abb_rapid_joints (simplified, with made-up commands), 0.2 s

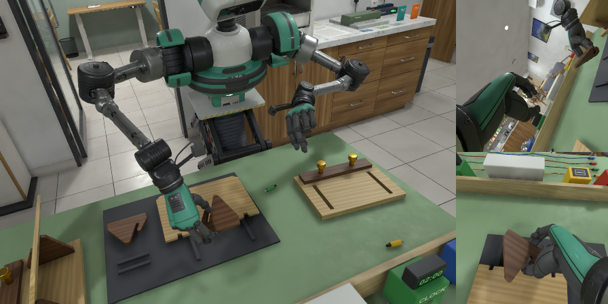R joints 113 56 -117 82 108 -47 45, 610 -261 95, -21 51 -83, 91 -21 -36, 53, tips 15 12 124, 24 79 125, 6 81 125, -10 43 56, -22 42 51. L joints 58 50 -63 128 -8 -41 47, 550 25 203, 78 -18 -61, -40 61 -69, 24, tips 15 -27 124, 24 -66 126, 7 -67 126, -10 -40 66, -21 -39 59. Torso joints 193. Base. Camera 1160 -358 665, -80 23 -55, 33 94 -8
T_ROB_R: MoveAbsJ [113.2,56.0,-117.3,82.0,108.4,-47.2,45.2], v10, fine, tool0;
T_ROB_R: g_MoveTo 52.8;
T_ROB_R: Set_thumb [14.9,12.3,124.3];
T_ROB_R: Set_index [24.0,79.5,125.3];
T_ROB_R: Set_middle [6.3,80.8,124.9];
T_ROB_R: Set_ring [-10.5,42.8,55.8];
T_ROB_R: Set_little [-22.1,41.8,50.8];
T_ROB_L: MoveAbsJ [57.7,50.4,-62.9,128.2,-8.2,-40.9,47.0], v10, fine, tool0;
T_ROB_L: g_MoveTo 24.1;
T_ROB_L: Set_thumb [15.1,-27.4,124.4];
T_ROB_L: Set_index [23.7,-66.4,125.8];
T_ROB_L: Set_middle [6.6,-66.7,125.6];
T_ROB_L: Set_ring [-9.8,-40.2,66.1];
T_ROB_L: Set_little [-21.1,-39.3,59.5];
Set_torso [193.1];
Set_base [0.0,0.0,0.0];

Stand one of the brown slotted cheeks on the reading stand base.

T_ROB_R: MoveAbsJ [113.2,54.5,-117.7,86.0,110.6,-44.0,56.2], v300, fine, tool0;
T_ROB_R: g_MoveTo 37.6;
T_ROB_R: Set_thumb [15.9,24.7,123.2];
T_ROB_R: Set_index [23.5,71.6,124.4];
T_ROB_R: Set_middle [6.1,76.8,124.1];
T_ROB_R: Set_ring [-10.7,43.0,55.6];
T_ROB_R: Set_little [-21.6,41.3,51.0];
T_ROB_L: MoveAbsJ [64.5,44.8,-69.4,127.1,-2.7,-41.7,38.6], v300, fine, tool0;
T_ROB_L: Set_thumb [15.3,-27.1,124.4];
T_ROB_L: Set_index [22.9,-66.9,125.6];
T_ROB_L: Set_middle [6.6,-66.6,125.6];
T_ROB_L: Set_ring [-9.9,-40.1,66.7];
T_ROB_L: Set_little [-20.5,-39.4,59.5];
Set_base [0.0,0.1,0.0];
